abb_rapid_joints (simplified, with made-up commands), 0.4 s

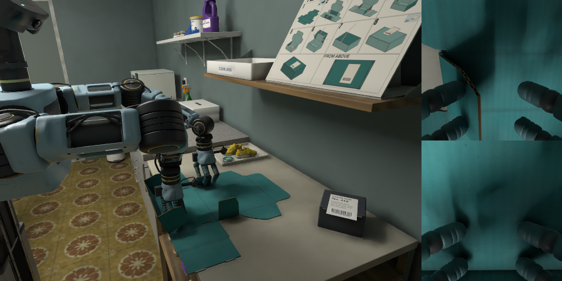R joints 95 15 -123 99 -88 58 -9, 397 -32 880, -3 0 -100, 1 -100 0, 40, tips 19 -28 112, 19 28 112, -19 29 113, -19 -30 114. L joints 93 14 -119 63 -70 64 -45, 561 81 921, 0 -6 -100, 2 -100 6, 41, tips 19 29 113, 19 -29 113, -19 -29 113, -19 29 113. Torso joints 766. Base. Camera 257 -784 1403, 33 88 -33, 93 -37 -4
T_ROB_R: MoveAbsJ [95.2,14.9,-123.3,99.1,-87.7,57.7,-9.0], v10, fine, tool0;
T_ROB_R: g_MoveTo 40.1;
T_ROB_R: Set_thumb [18.6,-28.3,112.5];
T_ROB_R: Set_index [18.6,28.1,112.3];
T_ROB_R: Set_middle [-18.6,29.4,113.5];
T_ROB_R: Set_ring [-18.6,-29.7,113.7];
T_ROB_L: MoveAbsJ [93.3,13.6,-119.2,63.3,-70.4,63.9,-44.9], v10, fine, tool0;
T_ROB_L: g_MoveTo 41.3;
T_ROB_L: Set_thumb [18.6,28.6,113.2];
T_ROB_L: Set_index [18.6,-28.9,113.0];
T_ROB_L: Set_middle [-18.6,-28.8,113.0];
T_ROB_L: Set_ring [-18.6,28.5,112.7];
Set_torso [766.1];
Set_base [0.0,0.0,0.0];

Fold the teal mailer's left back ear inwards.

T_ROB_R: MoveAbsJ [94.7,14.9,-123.4,98.6,-87.6,57.4,-9.7], v10, fine, tool0;
T_ROB_R: g_MoveTo 44.1;
T_ROB_R: Set_thumb [18.6,-30.3,114.5];
T_ROB_R: Set_index [18.6,30.5,113.5];
T_ROB_R: Set_middle [-18.6,31.6,114.6];
T_ROB_R: Set_ring [-18.6,-31.5,113.9];
T_ROB_L: MoveAbsJ [88.2,4.0,-120.4,53.2,-71.9,64.6,-43.6], v150, fine, tool0;
T_ROB_L: g_MoveTo 41.1;
T_ROB_L: Set_thumb [18.5,28.6,113.3];
T_ROB_L: Set_index [18.6,-28.8,113.1];
T_ROB_L: Set_middle [-18.6,-28.8,113.2];
T_ROB_L: Set_ring [-18.6,29.2,112.7];
Set_base [0.1,-0.1,0.0];
